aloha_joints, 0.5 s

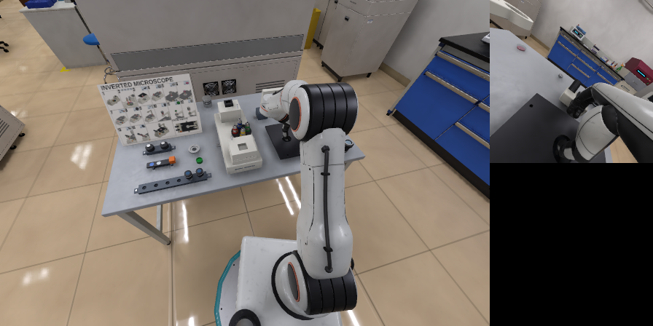R joints -10 37 92 -75 68 97, 717 -47 757, 5 -15 -99, 33 -93 16, 65, tips 21 23 176, 34 110 178, 9 109 177, -14 57 94, -30 56 85. Torso joints 377. Base. Camera 16 163 1435, 59 5 -80, 9 -100 0
[-0.183, 0.651, 1.605, -1.317, 1.191, 1.695, 0.48, 0.021, 0.023, 0.176, 0.034, 0.110, 0.178, 0.009, 0.109, 0.177, -0.014, 0.057, 0.094, -0.030, 0.056, 0.085, 0.377, 0.000, 0.000, 0.000]

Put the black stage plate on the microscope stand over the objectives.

[-0.179, 0.663, 1.601, -1.309, 1.183, 1.704, 0.42, 0.021, 0.028, 0.176, 0.034, 0.105, 0.178, 0.009, 0.104, 0.178, -0.014, 0.058, 0.094, -0.030, 0.056, 0.084, 0.377, 0.000, 0.000, 0.000]
